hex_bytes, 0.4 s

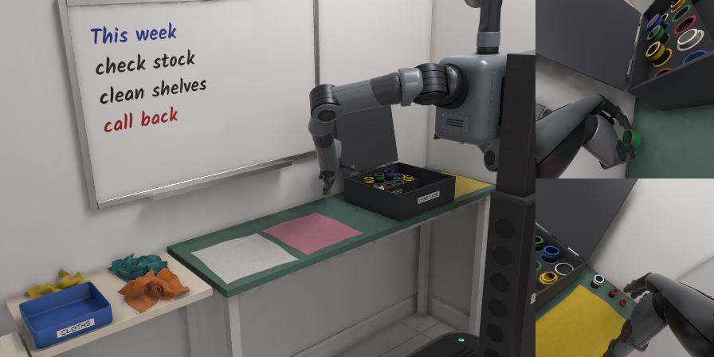R 718 544 2130, 0 100 0, -58 0 81, 96, tips 17 -13 122, 29 106 123, 6 107 125, -18 107 121. L 194 677 1958, -25 96 13, -26 6 -96, 13, tips 16 -25 123, 25 -65 125, 6 -44 65, -13 -41 57. Base. Camera 740, -1 30 95, 100 5 0

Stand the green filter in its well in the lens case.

8008008008008008000008008008008008008008008008008008008007EA8D1456800800800FFE8008008008008008008007F37FC7FF7E97F8800800800
